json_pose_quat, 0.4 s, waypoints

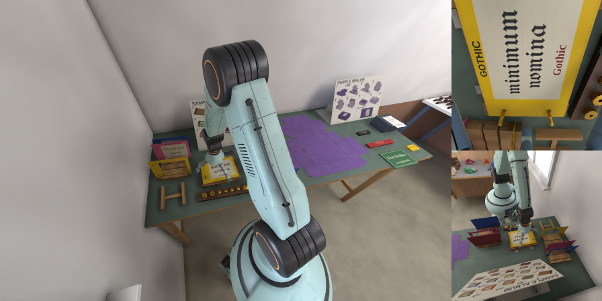R 394 -116 47, 0 0 -100, -52 86 0, 142, tips 0 -99 135, 85 49 136, -86 49 136. Base. Head -43 50. Camera 27 157 731, 47 -45 -76, -69 -73 0
{"arm": {"position": [0.394, -0.116, 0.047], "rotation": [0.001, -0.267, 0.964, -0.002], "gripper": 0.142, "thumb": [0.000, -0.099, 0.135], "index": [0.085, 0.049, 0.136], "middle": [-0.086, 0.049, 0.136]}, "base": [0.000, 0.000, 0.000], "head": [-0.757, 0.865]}

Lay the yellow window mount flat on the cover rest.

{"arm": {"position": [0.394, -0.116, 0.087], "index": [0.086, 0.049, 0.135], "middle": [-0.085, 0.049, 0.136]}, "head": [-0.755, 0.865]}
